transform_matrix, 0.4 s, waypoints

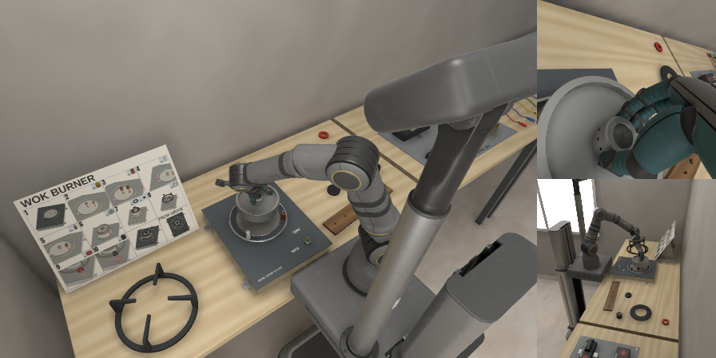R 435 127 135, 1 1 -100, 52 -86 0, 30, tips 13 17 104, 19 60 105, 5 60 105. Base. Camera -193 494 938, 59 -39 -71, -55 -83 -1
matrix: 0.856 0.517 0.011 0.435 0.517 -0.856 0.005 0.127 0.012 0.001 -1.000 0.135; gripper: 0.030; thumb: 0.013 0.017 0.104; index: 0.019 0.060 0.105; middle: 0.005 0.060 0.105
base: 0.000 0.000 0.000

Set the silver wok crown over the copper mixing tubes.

matrix: 0.906 0.424 -0.002 0.422 0.424 -0.906 0.003 0.136 0.000 -0.004 -1.000 0.136; gripper: 0.015; thumb: 0.014 0.044 0.095; index: 0.018 0.046 0.101; middle: 0.004 0.046 0.100
